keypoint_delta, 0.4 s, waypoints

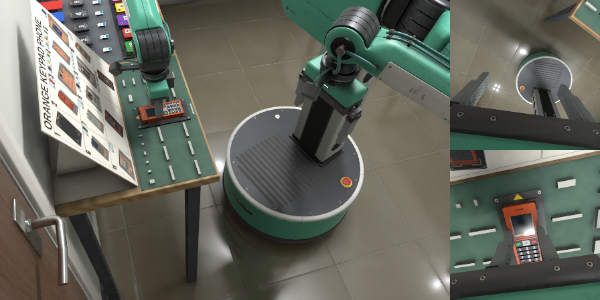R -121 861 761, 0 100 1, -30 -1 95, 37. L 237 643 558, 0 100 0, -61 0 79, 110. Base. Camera 893, 6 81 59, 100 -7 0

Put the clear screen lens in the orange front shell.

R474493588504499489496499512 L502499502499500499499500499 B500500500
